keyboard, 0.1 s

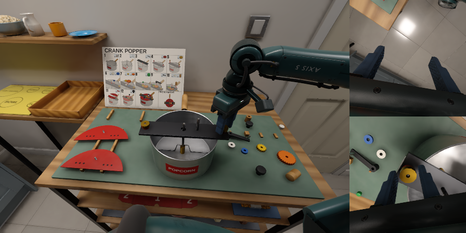R 153 313 318, 0 100 -1, -78 0 -62, 36. L -427 281 160, 1 100 0, 31 0 -95, 78. Base. Head -13 41. Camera 1313, 0 65 76, 100 0 0

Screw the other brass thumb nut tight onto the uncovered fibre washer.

-
